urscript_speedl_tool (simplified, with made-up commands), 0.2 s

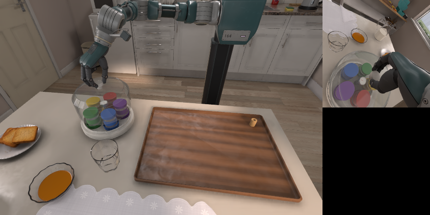R -239 321 547, -3 100 2, -69 -1 -72, 22, tips 15 29 124, 23 65 125, 6 68 125, -10 43 56, -22 42 51. Base. Camera 529, -1 63 77, 100 2 0

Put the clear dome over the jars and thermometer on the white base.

speedl(in_tool([0.004, -0.003, 0.129, 0.00, 0.00, 0.00]), a=5)
rq_move(234)
set_thumb([0.000, 0.000, 0.000])
set_index([0.000, 0.000, 0.000])
set_middle([0.000, 0.000, 0.000])
set_ring([0.000, 0.000, 0.000])
set_little([0.000, 0.000, 0.000])
set_base([0.000, 0.000, 0.00])
